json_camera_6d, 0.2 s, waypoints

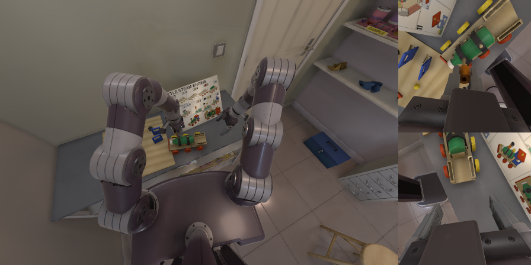R 125 -36 804, -48 52 71, -17 -85 51, 94. L -126 -2 772, -1 52 85, 74 58 -35, 21. Base. Camera 837, 0 -52 -85
{"right": {"position": [0.125, -0.036, 0.804], "rotation": [-0.860, -0.128, -0.494, -0.166, -0.845, 0.508], "gripper": 0.094}, "left": {"position": [-0.126, -0.002, 0.772], "rotation": [0.675, -0.628, 0.388, 0.738, 0.577, -0.349], "gripper": 0.021}, "base": [0.000, 0.000, 0.000]}

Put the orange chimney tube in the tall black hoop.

{"right": {"position": [0.125, -0.036, 0.804], "rotation": [-0.860, -0.128, -0.493, -0.166, -0.845, 0.508], "gripper": 0.094}, "left": {"position": [-0.127, 0.001, 0.778], "rotation": [0.675, -0.622, 0.397, 0.738, 0.578, -0.348], "gripper": 0.001}, "base": [0.000, 0.000, 0.000]}
